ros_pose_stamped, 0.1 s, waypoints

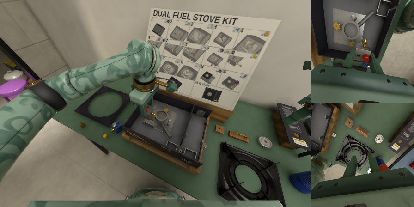R 334 -426 257, 0 -1 -100, 34 -94 1, 32. L 418 32 197, 0 0 -100, -88 47 0, 39. Base. Head 0 50. Camera 153 0 544, 64 0 -76, 0 -100 0
right_pose: {position: {x: 0.3344, y: -0.4257, z: 0.2571}, orientation: {x: 0.985, y: 0.173, z: 0.001, w: 0.003}}
right_gripper: {position: 0.0319}
left_pose: {position: {x: 0.4184, y: 0.0320, z: 0.1966}, orientation: {x: -0.516, y: 0.857, z: 0.000, w: 0.001}}
left_gripper: {position: 0.0392}
base: {forward: 0.0000, left: 0.0000, turn_left: 0.000}
head: {pan: 0.000, tilt: 0.870}

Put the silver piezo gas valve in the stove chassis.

right_pose: {position: {x: 0.3341, y: -0.4252, z: 0.2574}, orientation: {x: 0.986, y: 0.169, z: 0.002, w: 0.004}}
left_pose: {position: {x: 0.3791, y: -0.0042, z: 0.1967}, orientation: {x: -0.318, y: 0.948, z: 0.000, w: 0.002}}
left_gripper: {position: 0.0296}
base: {forward: 0.0001, left: 0.0000, turn_left: 0.000}
head: {pan: 0.001, tilt: 0.874}
